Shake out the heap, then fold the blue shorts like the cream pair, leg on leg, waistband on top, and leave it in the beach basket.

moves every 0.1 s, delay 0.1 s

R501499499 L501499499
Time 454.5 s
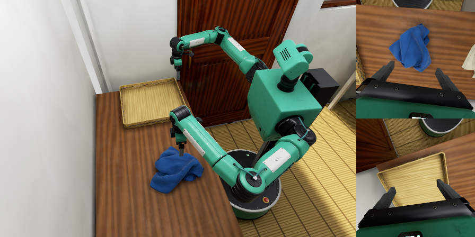C549 R496719539500600499512499401110e571678595 L500720394500600500513500401110e560678323

L506501496500499500500
L513503492500498499500
L523505485501497498500
R502498499 L532507478501496497500
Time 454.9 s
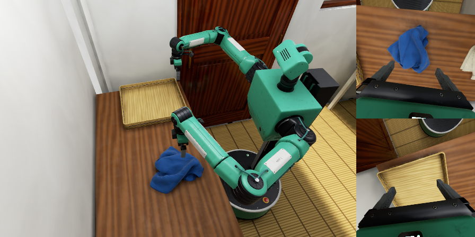C549 R496719539500600499512499401110e570678595 L505721391501600500516500401110e563679320

L538509474501495496500
L539509474501494496500
L538509475501494496500
L538509475501494496500
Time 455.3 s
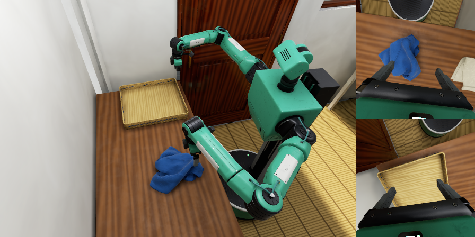C549 R496719539500600499512499401110e571678595 L518725382505600502523501403110e572682311

L538509475501494495500e531506477
L537509475501495495500e532504479
L533508478501496496500
L526506483500496497500
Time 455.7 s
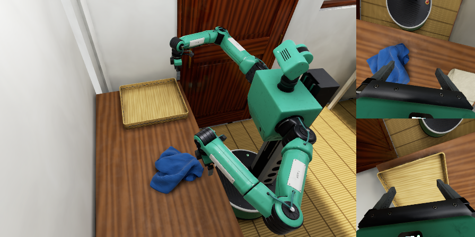C549 R496719539500600499512499401110e570678595 L534729372511599504530501405110e586685300

L516503490
L507501496500499499500
hold
hold
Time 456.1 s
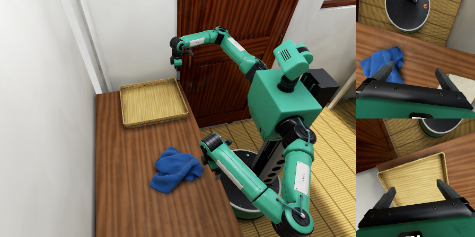C549 R496719539500600499512499401110e570678595 L539730368513599505533500406110e593686296

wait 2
L502499500
L502498500
L502498499
hold
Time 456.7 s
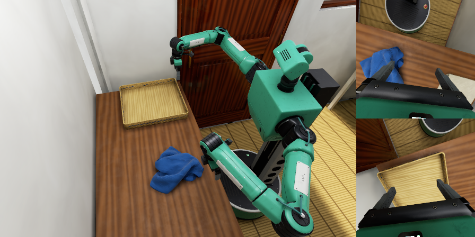C549 R496719539500600499512499401110e570678595 L539730368513599505533500406110e593686296

hold
L501501501
L498507504500502501500
L494516509499503502500
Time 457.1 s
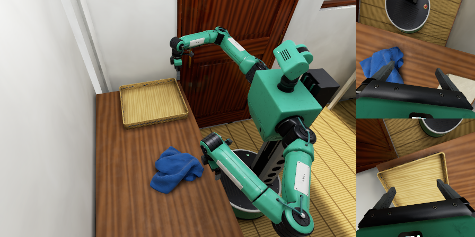C549 R496719539500600499512499401110e570678595 L539731369513599504532500405110e592687296

L490527514499505503500
L487534518499506504500
L486538520499507505500
L486538520499507506500
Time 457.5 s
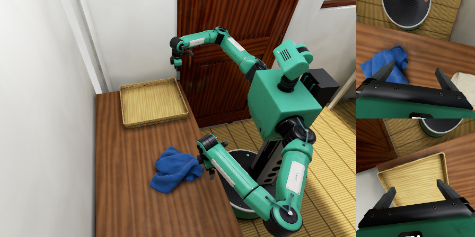C549 R496719539500600499512499401110e570678595 L533744376508600502524500403110e585691300

L485538520500507506500e480513512
L486537520500507505500
L489530516499506504500
L493522512499504503500
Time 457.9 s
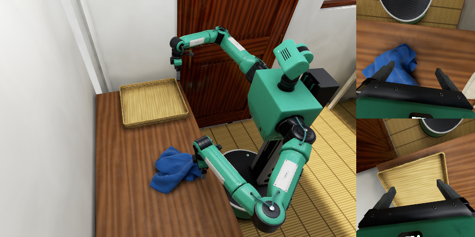C549 R496719539500600499512499401110e570678595 L528758383502600501516500401110e578695304

L496510506500502502500
hold
hold
L501499499
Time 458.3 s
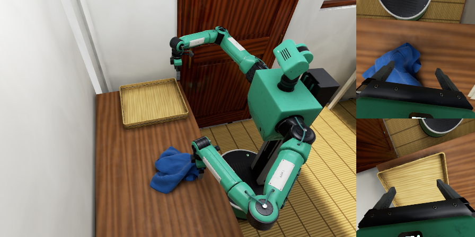C549 R496719539500600499512499401110e571678595 L526763385500600500513500401110e575698307

L501501500
L503507503
L506515507500500500495
L508524511
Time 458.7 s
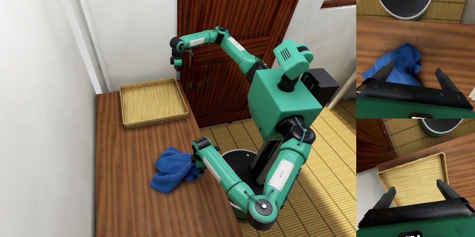C549 R496719539500600499512499401110e571678595 L527766387500600500513500401110e574700307

L509530513500500500493
L507531510
L505529506
L503526503e497510503
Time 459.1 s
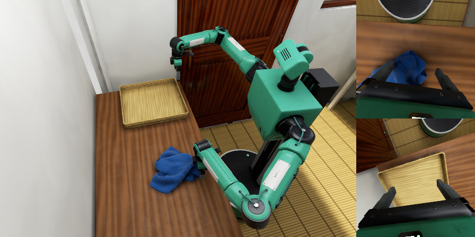C549 R496719539500600499512499401110e570678595 L529778391500600500513500401103e572707310

L502523501500500501497
L502517500
L502511500
L502506500
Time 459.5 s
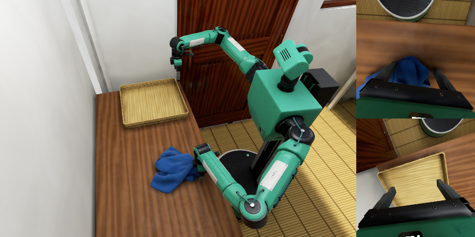C549 R496719539500600499512499401110e570678595 L529785392499600500513500401100e571709311

hold
hold
hold
L502504498499500499486
hold
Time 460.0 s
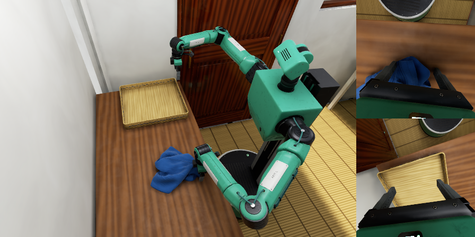C549 R496719539500600499512499401110e570678595 L529786392499600501513501401100e572710311

hold
hold
hold
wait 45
L502503497498500499490
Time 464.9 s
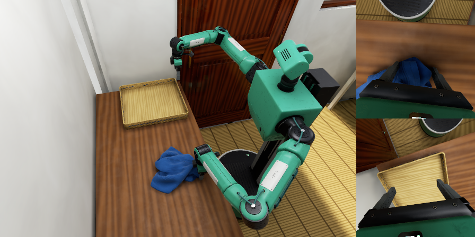C549 R496719539500600499512499401110e570678595 L529786392499600502513502401086e572710311

L502503497498500499490
L502504498498500499490
hold
L502504497498500499497
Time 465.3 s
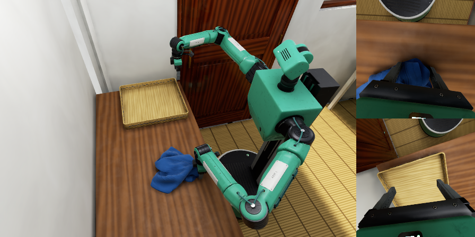C549 R496719539500600499512499401110e570678595 L529786392499600502513502401073e572710311

hold
L502504497498500499490
L502504497498500499490
L502504497498500499495
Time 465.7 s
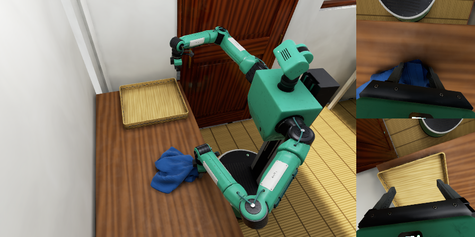C549 R496719539500600499512499401110e570678595 L529786392499600502512502401061e572710311

hold
hold
hold
L502504497499499499490
L502504497499499499490
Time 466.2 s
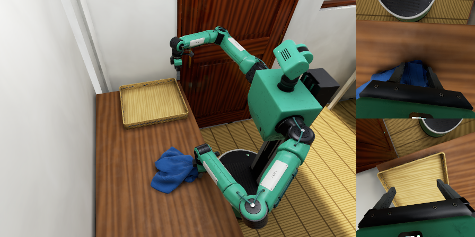C549 R496719539500600499512499401110e570678595 L529786392499600501512501401057e572710311

L502504496498500499495
L502504497498500499500
L502504497
hold
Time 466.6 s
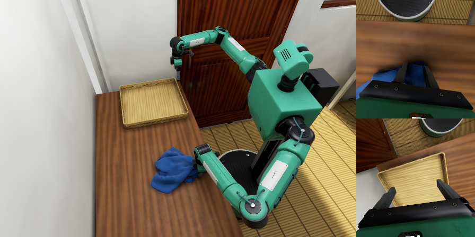C549 R496719539500600499512499401110e570678595 L529786392499600501512501401043e572710311

L502504497499500499490
L502504497499500499490
L502504497498499499494
hold
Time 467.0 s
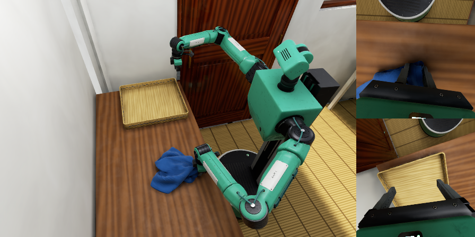C549 R496719539500600499512499401110e570678595 L529786392499600501513501401028e572710311

L502504497499500499500
hold
hold
hold
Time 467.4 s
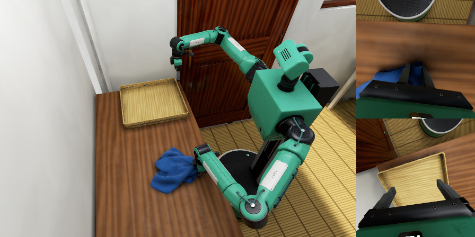C549 R496719539500600499512499401110e570678595 L529786392499600501512501401028e572710311

L501500499500500500500
hold
hold
hold
hold
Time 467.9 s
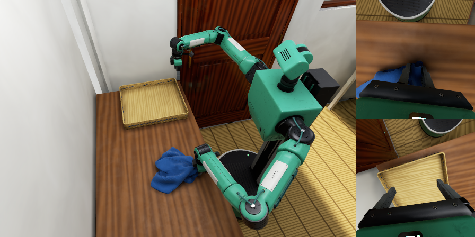C549 R496719539500600499512499401110e570678595 L529785392499600502512502401028e572710311

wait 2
L501500499500500500490
L501500499500500500490
L501501498500500500490
L501501498499500500491
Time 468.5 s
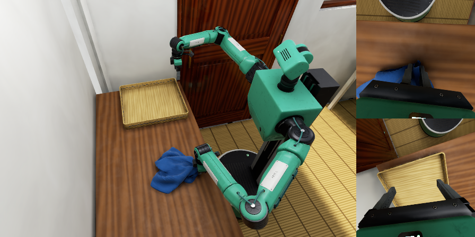C549 R496719539500600499512499401110e570678595 L529785392499600502512502401018e572710311

L501501498499500500491
L501501499500500499491
hold
L501501498500499500494
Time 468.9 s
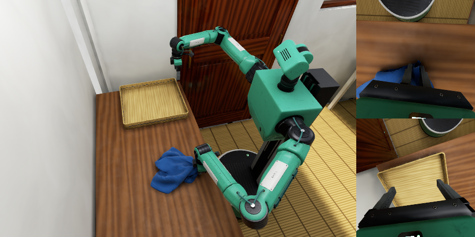C549 R496719539500600499512499401110e570678595 L529785392499600502512502401011e572710311

L501501498499499500494
L502501499499500500495
hold
hold
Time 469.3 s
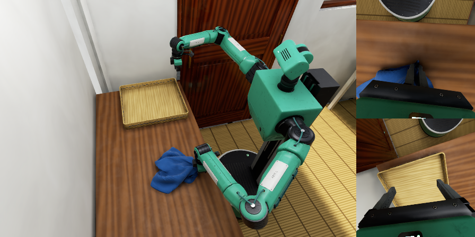C549 R496719539500600499512499401110e570678595 L529785392499600501512502401008e572709311

hold
R501498499 L501501499
R501496499e498497499 L501499499e499498501
R501492499e498492499 L501494499e499494501
R501488499e498488499 L501489499e499489501
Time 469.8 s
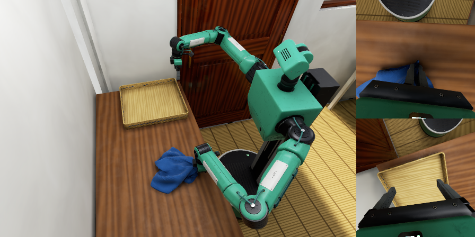C549 R496717539500600499512499401110e570677595 L529784392499600501512501401008e572708311

R502483499e498484499 L501484499e499485501
R502479500e498480499 L502480499e499481500
R502475500e498478498 L502476499e500478500
R501472499e497477498 L501472499e500477500
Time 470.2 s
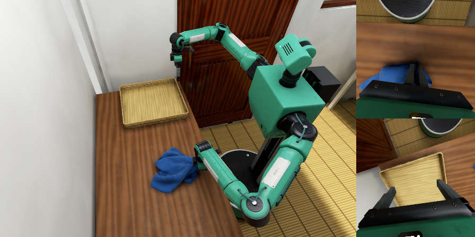C549 R496711539500600499512499401110e570671595 L529778392499600501512501401008e572703311

R501472499e497476498 L500471499e499476500
R501477499e498478498 L501477499e499478501
R502482500e498482499 L501482500e499482501
R501481500e498480499 L501480500e499481501
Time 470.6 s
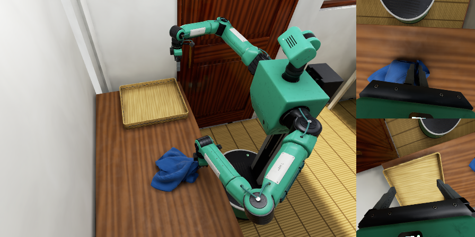C549 R496701539500600499512499401110e570662594 L530768392499600501512501401008e572693311

R501479500e498479499 L501478500e499479501
R502476499e497478498 L501477499e500478500
R502476499e497478498 L501476499e500478500
R501477499e498478498 L501477499e500479500
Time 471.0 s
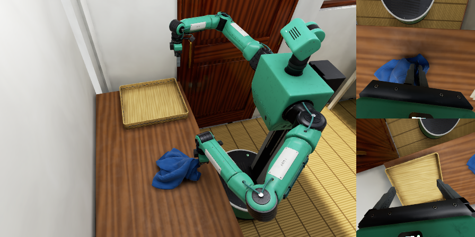C549 R496692539500600499512499401110e570654595 L529759392499600501512501401008e572685311

R501480499e498480498 L501480500e499481501
R502483499e498482499 L501483500e499483501
R502480499e498480499 L501480500e499481501
R501478500e498479499 L501478499e500479500
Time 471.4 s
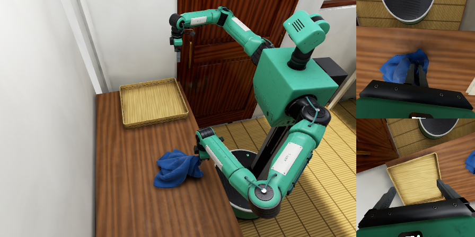C549 R496683539500600499512499401110e570643595 L529750392499600501512501401008e572674311

R501476500e497478498 L501476499e500479500
R502478499e497478498 L501477499e500479500
R502478499e498478499 L501478500e499479501
R502477499e498477498 L501477500e499477501
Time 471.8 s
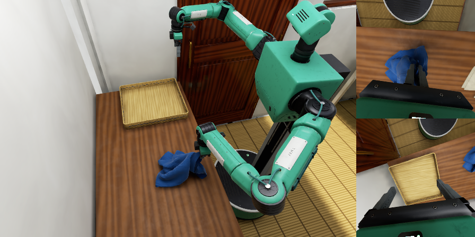C549 R496675539500600499512499401110e570636595 L529741392499600501512501401008e572668311

R501476499e497478498 L501476500e499478500
R501479499e497480498 L502478499e500480500
R502481500e497480499 L502480499e500481500
R502478500e498478499 L501478499e499479501
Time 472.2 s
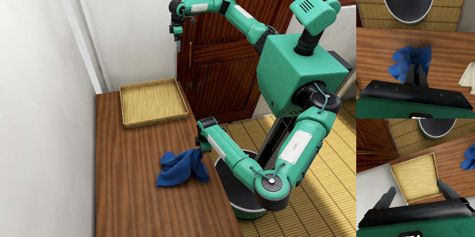C549 R496665539500600499512499401110e570626595 L529732392499600501512501401008e572657311

R502477499e498477498 L501477500e499478501
R502478499e497479498 L501479500e499480501
R501477499e497479498 L501478499e499479501
R501479499e497479498 L501479499e499480501
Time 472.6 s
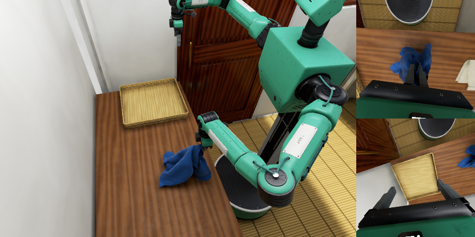C549 R496656539500600499512499401110e570617595 L529723392499600501512501401008e572648311

R501480499e497480498 L501479499e500481500
R502480499e497480499 L501479500e499481501
R502479500e498478499 L501479499e499479501
R502481500e498478499 L502481500e499480501
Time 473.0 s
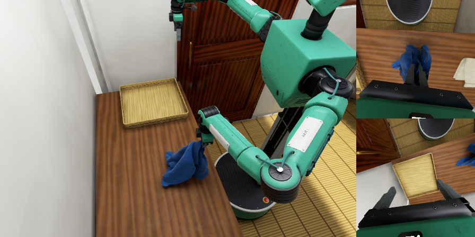C549 R496649539500600499512499401110e570610595 L529716392499600501512501401008e572642311

R502485499e498483499 L502485499e499484501
R502490499e497489498 L501490499e499490501
L501495499e499496501
L501497500
